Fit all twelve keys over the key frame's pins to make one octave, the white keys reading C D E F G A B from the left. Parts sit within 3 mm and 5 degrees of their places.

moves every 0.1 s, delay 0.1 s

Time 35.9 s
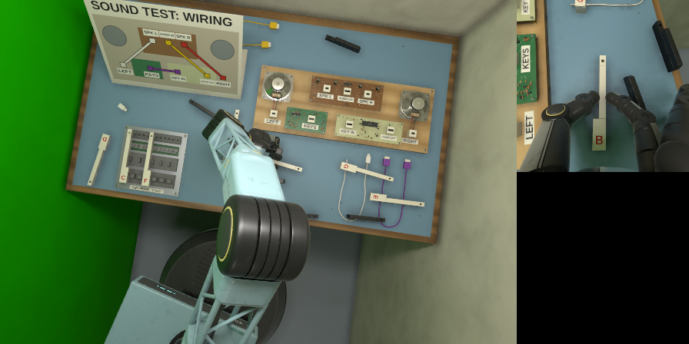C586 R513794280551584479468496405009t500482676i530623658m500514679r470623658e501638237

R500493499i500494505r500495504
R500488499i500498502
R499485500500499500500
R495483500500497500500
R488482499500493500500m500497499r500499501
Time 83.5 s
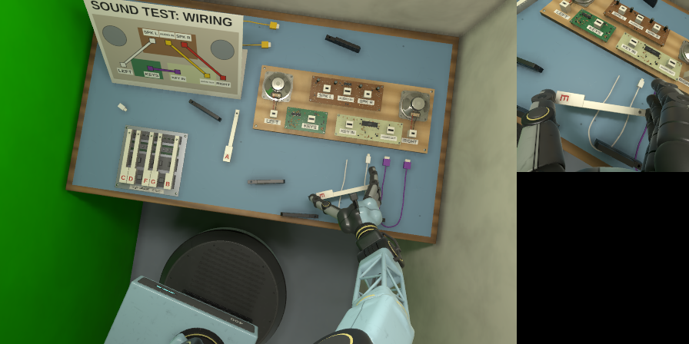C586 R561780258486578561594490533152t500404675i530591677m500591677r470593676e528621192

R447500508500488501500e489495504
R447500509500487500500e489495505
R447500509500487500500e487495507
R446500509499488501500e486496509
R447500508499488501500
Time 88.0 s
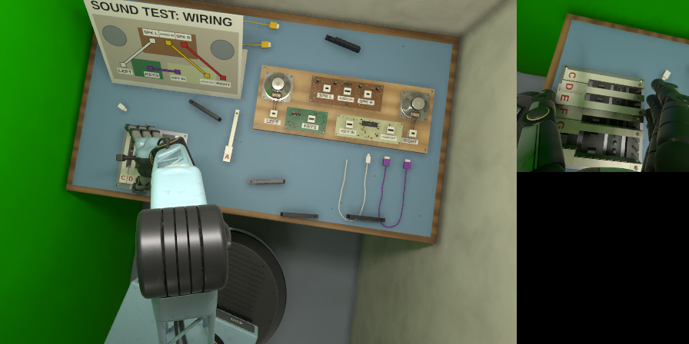C586 R407788282441581508504493600152t500405675i530591677m500591677r470594676e475627235

hold
hold
hold
Rt500501500r500497501
Rt500499500r500499500
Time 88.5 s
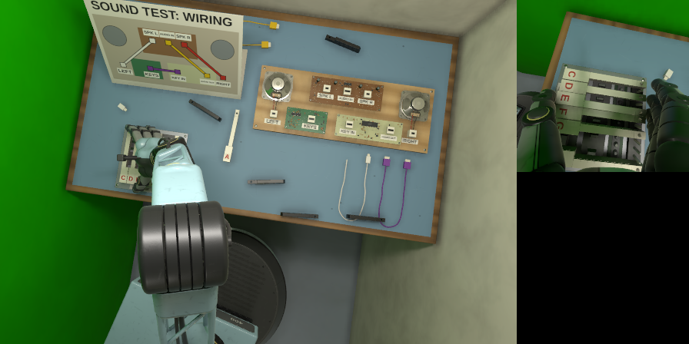C586 R407789282441581508504493600152t500405675i530591677m500591677r470594676e475628236

Ri500501500m500501500r500501500
Rt500499500r500501500
Rt500499499i500502500m500502500r500501500
Ri500502499r500501499
Rt500495496i500505497m500505497r500504497
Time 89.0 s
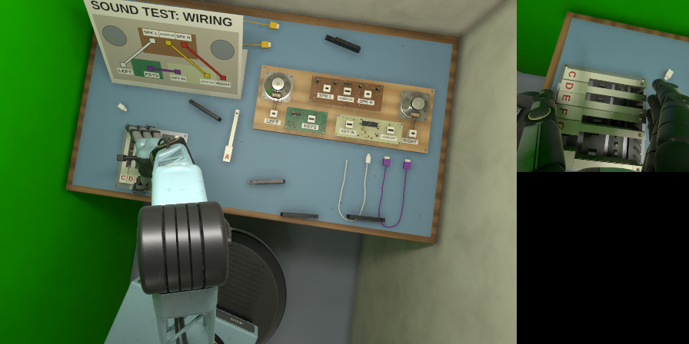C586 R407789282441581508504493600152t500404674i530593677m500593677r470597675e475628236

Rt500492494i500509494m500509494r500507494
Rt500493496r500506496
Rr500503498
Ri500501499m500502499r500500501
hold
Rt500501500
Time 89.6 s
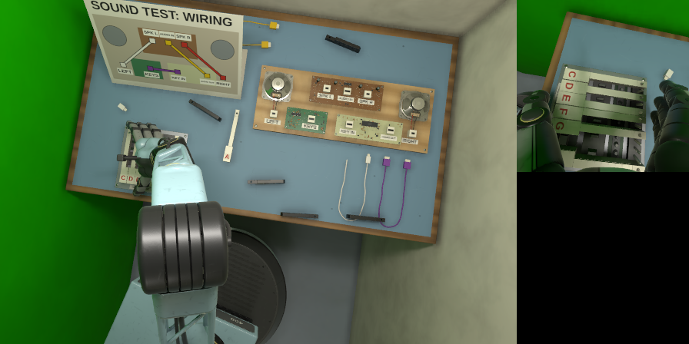C586 R407789282441581508504493600152t500396669i530601671m500602671r470603671e475628236

Rr500499500
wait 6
R500497500
R500493500
R501489500
R504489501
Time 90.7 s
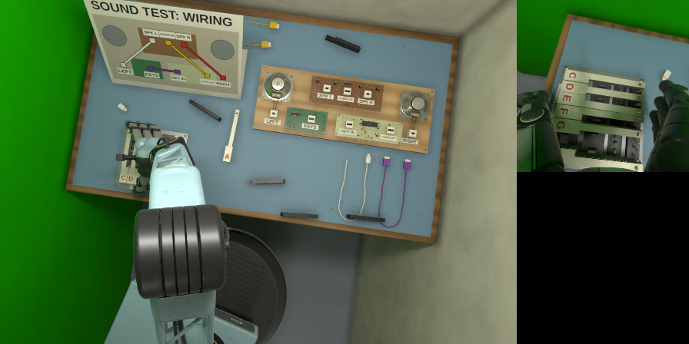C586 R407787282441581508504493600152t500397669i530601671m500602671r470601671e474627235

R511489503
R521490506501500501500e511495492
R533493508501500502500e520498495
R545497511500501503500e524502497
R550499514500501504500
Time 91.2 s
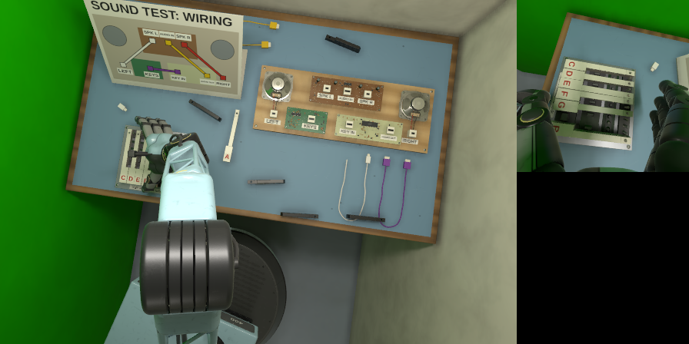C586 R419782285440580509504492600152t500397669i530601671m500602671r470601671e477623230

R553500514501501504500
R554500514501501503500
R553500514501501503500
R553501514501501503500e529510501
R554501514501502503500
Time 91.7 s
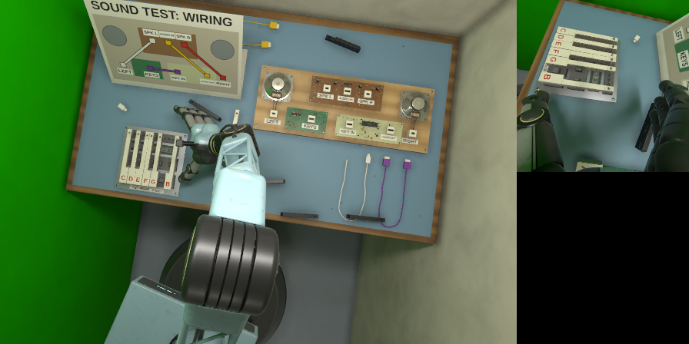C586 R447781293435575511506491599152t500397669i530601671m500602671r470602671e491627230

R551501513501502503500
R544500512501501503500
R537501510501501502500
R529502508501501502500
R520503505
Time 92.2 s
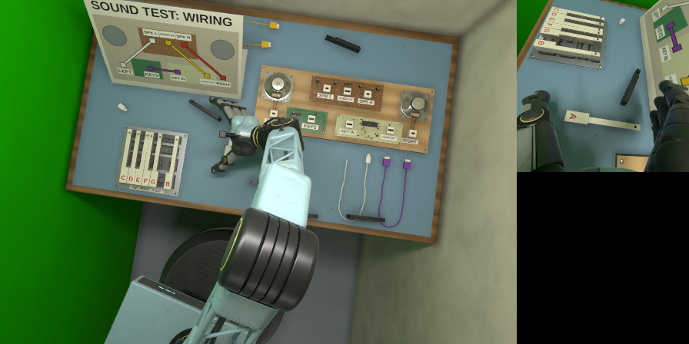C586 R472782299432572514509489599152t500397669i530601671m500602671r470602671e503632231

R513504504e510507501
R508505502
R505507501
R502507501
R500504500500500501500
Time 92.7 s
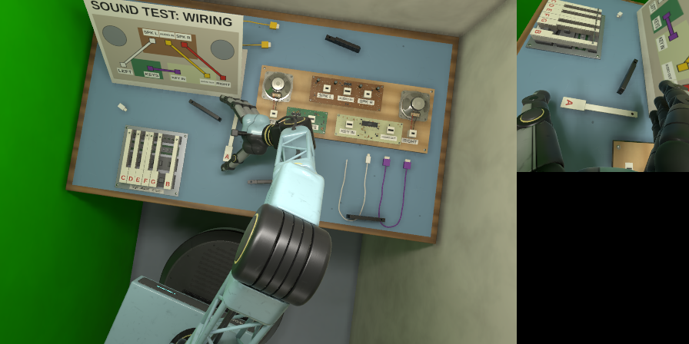C586 R477785300431571514510489599152t500397669i530601671m500602671r470602671e508636232

hold
hold
hold
R501505500
R501510500
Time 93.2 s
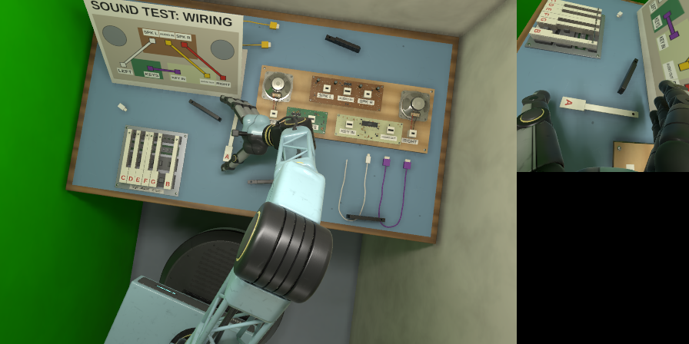C586 R477785300431571514510489599152t500397669i530601671m500602671r470602671e509637233

R500514501
R500515501
R500512500
R500508500
R500505499
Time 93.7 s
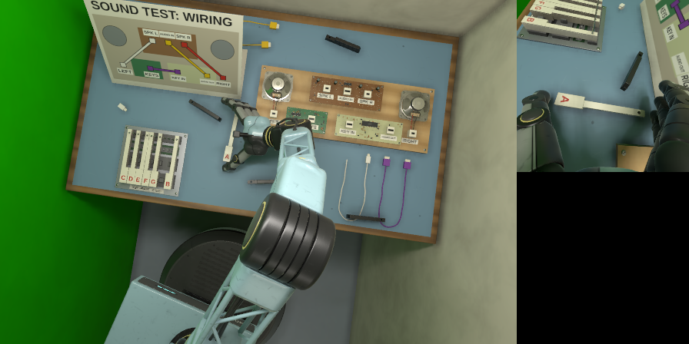C586 R477792301431571514510490599152t500397669i530601671m500602671r470602671e511642236

hold
hold
R500499500
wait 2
Rt500503502i500498502m500495503r500497502
Rt500507504i500494504m500494504r500494504
Rt500510506i500491506m500494504r500491506
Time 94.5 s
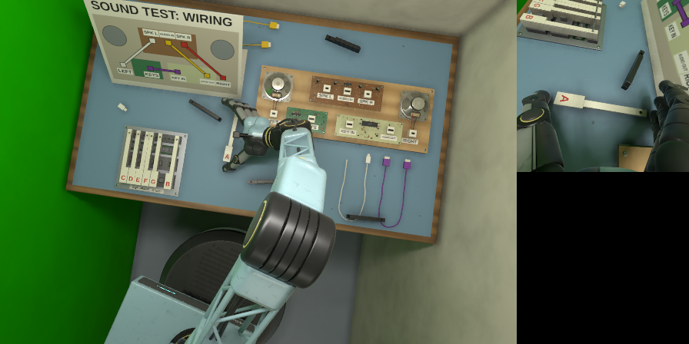C586 R477793300431571514510489599152t500397670i530601672m500601672r470601672e511643237

Rt500504503i500494504m500494504r500496503
Rt500503502i500495503m500494503r500495503
Rt500500499i500498501m500497501r500498501
Rt500502500i500498500m500498500r500497501
hold
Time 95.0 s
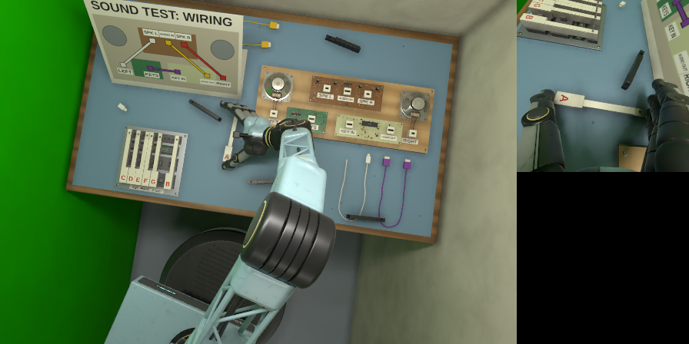C586 R477793300431571514510489599152t500404674i530592677m500592677r470595676e511643237

R500497500t500503502i500498501m500499501r500496502
R500493500i500498501m500499501
R500490500t500504502i500497501m500498501r500496502
R499488500t500504502m500498501
R496485498m500498501r500495502e496488492
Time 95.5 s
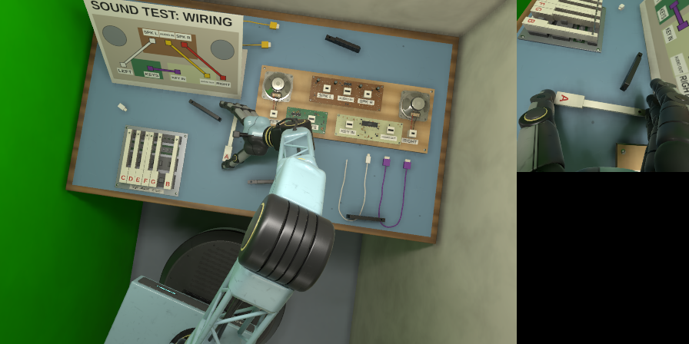C586 R477790300431571514510489599152t500404674i530589678m500590678r470594677e510641235

R489480495e493483489
R477480490500499500500e487481488
R463484486t500503502r500496502e482481489
R453490482500498500500t500502501i500501500m500501499e481483492
R450495480500498500500e483486495
